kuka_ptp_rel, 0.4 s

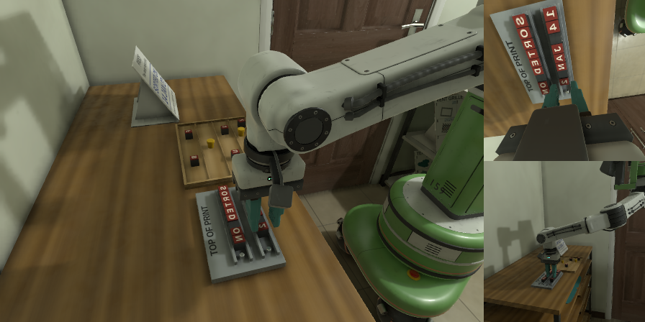R joints -76 77 103 71 -82 -74 88, 769 327 62, 0 0 -100, -100 -8 0, 26. Torso joints 532. Base. Camera 863 634 412, -15 -79 -59, -98 18 0

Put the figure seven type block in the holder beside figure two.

PTP_REL {A1 -0.14, A2 1.64, A3 0.68, A4 8.49, A5 0.62, A6 -0.85, A7 -9.68}
